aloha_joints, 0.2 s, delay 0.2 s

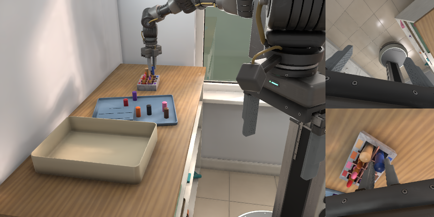R joints 79 85 -118 48 -58 24 -43, 240 -830 948, 0 0 -100, -97 -23 0, 21. L joints 132 35 -134 83 -78 35 128, 563 393 1259, 0 0 -100, 0 -100 0, 110. Torso joints 866. Base. Camera 868 657 1519, -37 -81 -46, -90 43 -3
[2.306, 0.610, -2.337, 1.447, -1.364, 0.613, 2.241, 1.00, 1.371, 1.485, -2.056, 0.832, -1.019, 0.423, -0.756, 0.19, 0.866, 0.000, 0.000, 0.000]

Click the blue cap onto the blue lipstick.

[2.305, 0.600, -2.334, 1.446, -1.366, 0.615, 2.248, 1.00, 1.253, 1.435, -2.085, 0.786, -0.887, 0.512, -0.680, 0.00, 0.866, 0.000, 0.000, 0.000]
